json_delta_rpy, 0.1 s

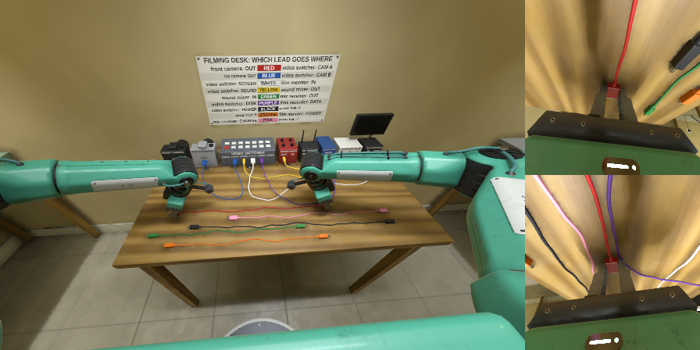R 536 -276 21, -1 -42 -91, 100 -1 -1, 20. L 543 289 19, 0 42 -91, -100 0 0, 20. Base. Head -4 43. Camera 138 -6 560, 73 -5 -69, -7 -100 0

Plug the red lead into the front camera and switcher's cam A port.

{"right": {"position": {"x": 0.9, "y": 1.0, "z": 8.0}, "rotation": {"roll": 0.0, "pitch": 0.0, "yaw": 1.5}, "grip": 0.00}, "left": {"position": {"x": 0.9, "y": -0.1, "z": 8.0}, "rotation": {"roll": 0.0, "pitch": 0.0, "yaw": -1.0}, "grip": 0.00}}
